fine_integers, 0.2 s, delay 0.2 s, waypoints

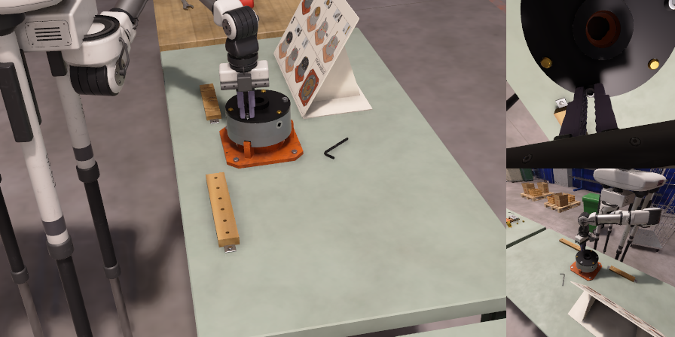R 563 43 130, 0 0 -100, 100 5 0, 11. Base. Camera 661 -1490 976, -5 83 -55, 100 2 -6
56293,4267,13026,-21618,-22769,-49,1081,0,0,0

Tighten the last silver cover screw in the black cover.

56396,4305,13063,-24911,-19110,-42,0,-44,-2,1
